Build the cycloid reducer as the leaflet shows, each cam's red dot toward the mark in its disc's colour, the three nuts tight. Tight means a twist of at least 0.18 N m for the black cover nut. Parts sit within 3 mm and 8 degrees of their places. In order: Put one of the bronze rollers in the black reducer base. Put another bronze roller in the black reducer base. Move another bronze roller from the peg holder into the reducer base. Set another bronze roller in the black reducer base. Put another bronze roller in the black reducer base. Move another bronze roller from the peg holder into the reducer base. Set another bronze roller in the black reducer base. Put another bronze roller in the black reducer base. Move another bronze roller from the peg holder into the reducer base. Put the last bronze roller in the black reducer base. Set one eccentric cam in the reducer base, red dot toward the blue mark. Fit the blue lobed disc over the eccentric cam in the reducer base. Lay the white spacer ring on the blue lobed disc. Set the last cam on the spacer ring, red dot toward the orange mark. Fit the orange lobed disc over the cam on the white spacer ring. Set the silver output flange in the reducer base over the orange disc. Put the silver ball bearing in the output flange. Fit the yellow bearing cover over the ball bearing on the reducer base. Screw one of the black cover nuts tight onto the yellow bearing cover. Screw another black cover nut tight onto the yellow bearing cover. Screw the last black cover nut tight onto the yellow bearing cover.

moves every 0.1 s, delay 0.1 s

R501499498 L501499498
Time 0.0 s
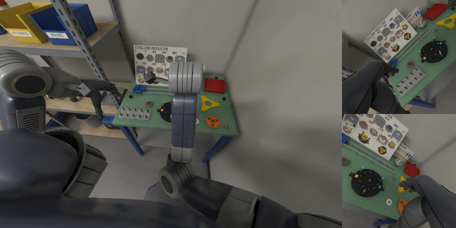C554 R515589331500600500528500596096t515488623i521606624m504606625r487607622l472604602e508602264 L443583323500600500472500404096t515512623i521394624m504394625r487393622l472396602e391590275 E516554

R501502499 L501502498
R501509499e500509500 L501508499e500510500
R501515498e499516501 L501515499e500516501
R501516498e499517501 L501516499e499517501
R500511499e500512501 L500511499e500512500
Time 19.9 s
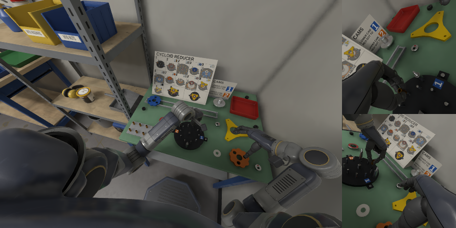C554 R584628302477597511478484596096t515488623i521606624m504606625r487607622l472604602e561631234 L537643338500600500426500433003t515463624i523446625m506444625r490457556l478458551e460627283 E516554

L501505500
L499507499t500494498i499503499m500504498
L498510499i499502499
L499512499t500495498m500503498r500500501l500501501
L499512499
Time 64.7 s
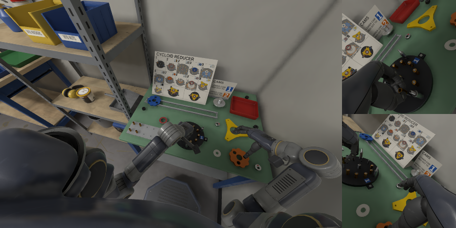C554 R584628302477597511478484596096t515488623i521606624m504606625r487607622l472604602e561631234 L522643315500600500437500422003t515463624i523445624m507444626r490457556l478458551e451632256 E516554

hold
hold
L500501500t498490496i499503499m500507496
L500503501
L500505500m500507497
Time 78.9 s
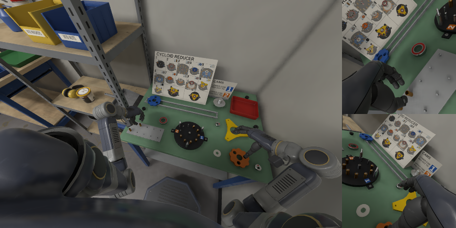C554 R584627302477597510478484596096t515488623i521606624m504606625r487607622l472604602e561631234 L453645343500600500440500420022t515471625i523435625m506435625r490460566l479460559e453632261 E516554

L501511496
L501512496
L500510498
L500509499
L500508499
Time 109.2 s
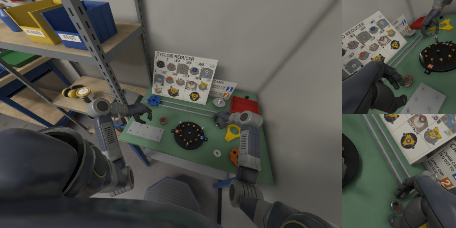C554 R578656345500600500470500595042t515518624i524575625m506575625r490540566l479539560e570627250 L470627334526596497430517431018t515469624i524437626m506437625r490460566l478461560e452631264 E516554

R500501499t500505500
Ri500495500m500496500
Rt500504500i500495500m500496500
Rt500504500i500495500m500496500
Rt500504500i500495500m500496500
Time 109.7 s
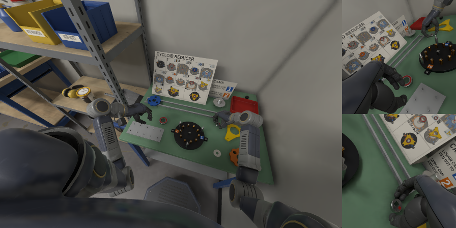C554 R578656346500600500470500595034t515521624i524570625m506570625r490540566l479539560e570627250 L470627334526596497430517431018t515469624i524437626m506437625r490460566l478461560e452631264 E516554

Rt500505500i500495500m500496500
Ri500495500m500496500
Rt500505500i500495500m500496500
Rt500501500i500497500m500495500
Rt500505499m500499499r500500499l500500499
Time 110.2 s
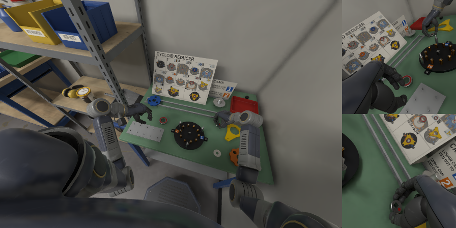C554 R578656346500600500470500595025t515523625i524562626m506564626r490540566l479539560e570627251 L470627334526596497430517431018t515469624i524437626m506437625r490460566l478461560e452631264 E516554

Rt501512497i499496498m500498498r500500497l500500498
Rt501518496i499494498m500495498l501500497
Ri499493498m500494498r500500497
Rt501516496i499492497m500492497r500500497l501501497
R500497499r500500497
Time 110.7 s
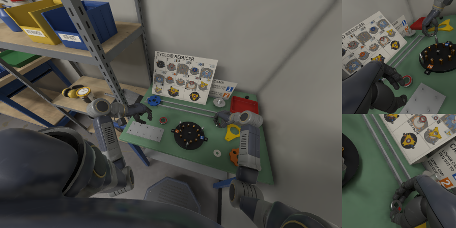C554 R578656346500600500470500595022t515526624i524562625m506564625r490540562l479539556e570627250 L470627334526596497430517431018t515469624i524437626m506437625r490460566l478461560e452631264 E516554

R499491498r500500497l500500498
R497482498500500500500t502516496i498492498r500500497l500500498
R492475496500501500500
R482468492500503500500r500501497l500501498
R472465488500504500500
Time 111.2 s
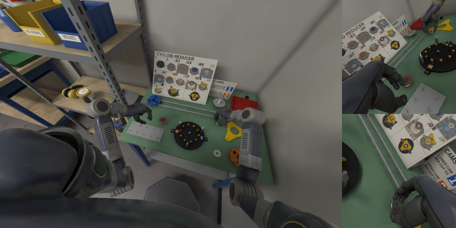C554 R574645344500600500472500596022t515526624i524562625m506564625r490540558l479540553e570627251 L470627334526596497430517431018t515469624i524437626m506437625r490460566l478461560e451631263 E516554

R464470485500505500500
R460476483500506500500r499501499l500501499
R457481482499506501500
R455486482499506501500
R455494481500507500500r500502499l500500499
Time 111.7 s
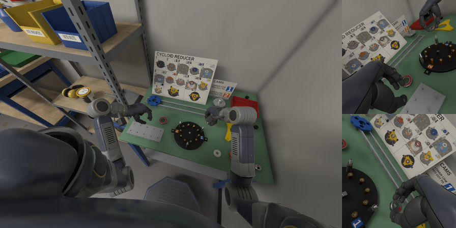C554 R552633335499600500483500599022t515526624i524562625m506564625r490542556l478542552e565629249 L470627334526596497430517431018t515469624i524437626m506437625r490460566l478461560e452631264 E516554

R455502481500507500500
R458513482500506500500
R465523485500505500500
R477527490500503500500
R489525495
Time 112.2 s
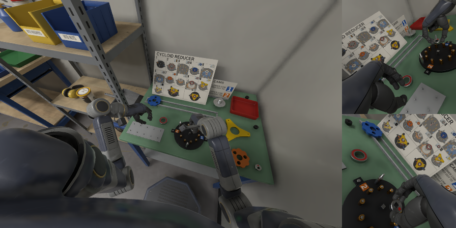C554 R532641327500600500493500600022t515526624i524562625m506564625r490543556l478542551e560631240 L470627334526596497430517431018t515469624i524437626m506437625r490460566l478461560e452631264 E516554

R497516497t502511498i499494498m500494498
R500505498500500501500
hold
Rt501512497m500495498
hold
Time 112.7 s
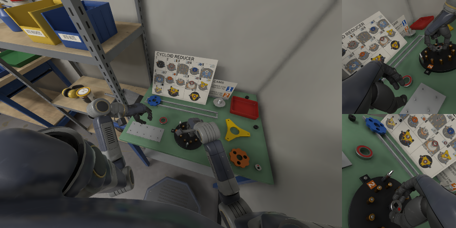C554 R530645326499600500493500600023t516525625i524562625m507564625r490543556l478542551e559631237 L470627334526596497430517431018t515469624i524437626m506437625r490460566l478461560e452631264 E516554

R501501502500501499500
R501503503
R500502502
hold
R500502499
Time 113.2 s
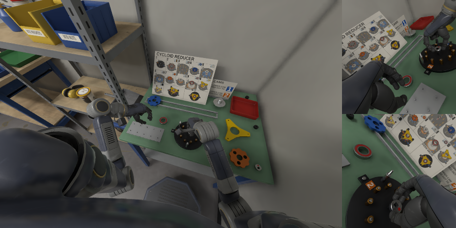C554 R531646328500600500494500600023t516525624i524562625m507564625r490543556l478542551e560631238 L470627334526596497430517431018t515469624i524437626m506437625r490460566l478461560e452631264 E516554

R500505499
R500505499
R501503499t500513497
Rt500512498
hold
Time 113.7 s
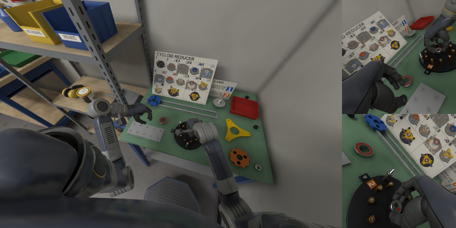C554 R531648328500600500494500600023t516525624i524562625m507564625r490543556l478542551e560631237 L470627334526596497430517431018t515469624i524437626m506437625r490460566l478461560e452631264 E516554

R500500499t501513497
Rt501515496i499494498m499494498
Rt501512497i499495499m499496499
R501504500
R501508500
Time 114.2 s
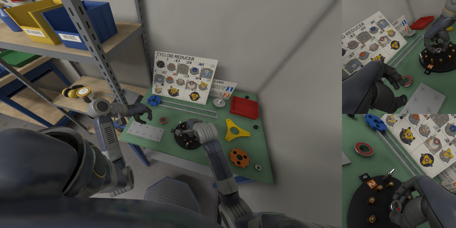C554 R531649328500600500494500600023t516525624i524562626m506564625r490543556l478542551e559631236 L470627334526596497430517431018t515469624i524437626m506437625r490460566l478461560e452631264 E516554

R501509499t500514497i499494498m500495498
R501508499t501516496i499493498m500494498
R501505500t500514497i499494498m500495498
Rt500512497
Rt500513497
